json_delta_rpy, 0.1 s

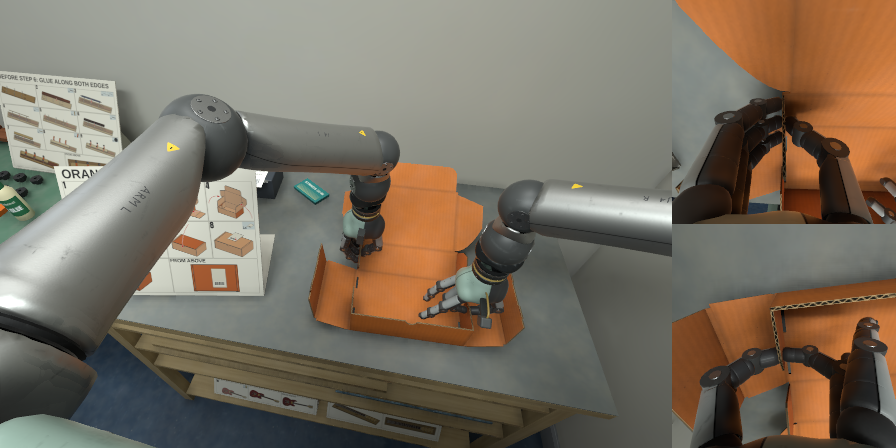R 526 -168 46, 0 0 -100, -5 100 0, 0, tips 0 -11 129, 23 87 142, 0 5 130, -23 78 145. L 633 79 50, 6 4 -100, 2 -100 -4, 0, tips 0 8 145, 23 -10 147, 0 -8 147, -23 -5 146. Base. Camera 135 18 684, 66 16 -73, 24 -97 0

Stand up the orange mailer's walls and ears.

{"left": {"position": {"x": -3.7, "y": 0.4, "z": 1.1}, "rotation": {"roll": 0.4, "pitch": -4.1, "yaw": 0.0}, "ring": {"ring_x": 0.0, "ring_y": 0.9, "ring_z": -0.4}}}
